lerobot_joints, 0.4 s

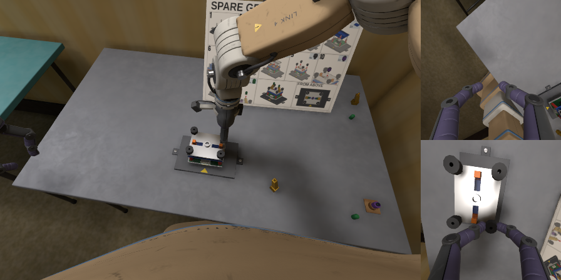R joints 106 -10 -137 82 -42 21 -166, 401 -71 110, 0 0 -100, 99 -16 0, 16, tips 0 -16 146, 0 16 146. L joints 129 63 -129 124 -77 10 -81, 308 398 218, 0 0 -100, 68 -73 0, 29, tips 0 23 146, 0 -22 146. Torso joints 522. Base. Head -5 60. Camera 87 -3 624, 50 -4 -87, -8 -100 0
{"right_j1.pos": 106.2, "right_j2.pos": -9.6, "right_j3.pos": -137.0, "right_j4.pos": 82.1, "right_j5.pos": -42.2, "right_j6.pos": 20.8, "right_j7.pos": -166.5, "right_grip.pos": 13, "right_thumb_x.pos": 0.0, "right_thumb_y.pos": -16.0, "right_thumb_z.pos": 145.6, "right_index_x.pos": 0.0, "right_index_y.pos": 16.5, "right_index_z.pos": 146.1, "left_j1.pos": 128.7, "left_j2.pos": 62.8, "left_j3.pos": -129.5, "left_j4.pos": 123.8, "left_j5.pos": -76.8, "left_j6.pos": 10.4, "left_j7.pos": -80.8, "left_grip.pos": 23, "left_thumb_x.pos": 0.0, "left_thumb_y.pos": 23.0, "left_thumb_z.pos": 146.2, "left_index_x.pos": 0.0, "left_index_y.pos": -22.2, "left_index_z.pos": 146.5, "t1.pos": 521.8, "forward.pos": 0.0, "left.pos": 0.0, "turn_left.pos": 0.0, "pan.pos": -4.9, "tilt.pos": 59.9}

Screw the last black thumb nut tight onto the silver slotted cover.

{"right_j1.pos": 103.1, "right_j2.pos": -6.8, "right_j3.pos": -130.6, "right_j4.pos": 80.8, "right_j5.pos": -49.7, "right_j6.pos": 17.9, "right_j7.pos": -140.3, "right_grip.pos": 1, "right_thumb_x.pos": 0.0, "right_thumb_y.pos": 0.6, "right_thumb_z.pos": 138.4, "right_index_x.pos": 0.0, "right_index_y.pos": -8.5, "right_index_z.pos": 135.1, "left_j1.pos": 128.7, "left_j2.pos": 62.9, "left_j3.pos": -129.5, "left_j4.pos": 123.8, "left_j5.pos": -76.7, "left_j6.pos": 10.3, "left_j7.pos": -80.8, "left_grip.pos": 23, "left_thumb_x.pos": 0.0, "left_thumb_y.pos": 23.1, "left_thumb_z.pos": 146.2, "left_index_x.pos": 0.0, "left_index_y.pos": -22.0, "left_index_z.pos": 146.4, "t1.pos": 521.9, "forward.pos": 0.0, "left.pos": 0.0, "turn_left.pos": 0.0, "pan.pos": -4.9, "tilt.pos": 59.9}
